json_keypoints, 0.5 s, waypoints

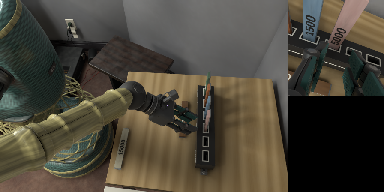R 783 -168 91, 78 2 -63, 8 -99 8, 36. Camera 768 -529 850, -18 50 -85, 98 20 -9
{"arm": {"points": [689.8, -170.0, 166.2, 781.1, -140.2, 88.9, 785.7, -195.8, 93.2]}}

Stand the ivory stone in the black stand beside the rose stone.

{"arm": {"points": [613.6, -151.0, 165.8, 690.1, -173.8, 68.9, 708.6, -220.9, 122.8]}}
